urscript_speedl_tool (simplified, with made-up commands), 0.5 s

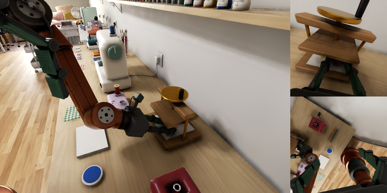R -164 130 130, 0 100 0, -40 0 -92, 138. L 77 427 428, 80 50 34, 39 0 -92, 41. Camera 475, -1 56 83, 100 2 0

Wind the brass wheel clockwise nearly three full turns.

right: speedl(in_tool([0.000, 0.000, 0.000, 0.00, 0.00, 0.00]), a=5)
right: rq_move(0)
left: speedl(in_tool([-0.006, 0.001, -0.037, 0.00, 0.00, 0.00]), a=5)
left: rq_move(173)
